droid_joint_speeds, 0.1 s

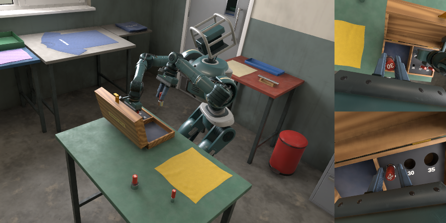R joints 93 6 -99 75 -91 77 -133, 518 39 64, 14 5 -99, 39 -92 0, 34. L joints 127 49 -92 118 -79 101 -92, 405 205 297, 35 13 -93, 35 -94 0, 21. Torso joints 319. Base. Camera 842 1371 988, -33 -78 -53, -94 33 10

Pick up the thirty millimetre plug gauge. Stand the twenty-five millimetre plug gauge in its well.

[0.22, 0.05, 0.16, 0.03, 0.17, 0.23, -0.05, 0.69, 0.00, -0.02, 0.00, 0.00, 0.00, 0.00, 0.02, 0.91, 0.000, 0.000, 0.000, 0.00]
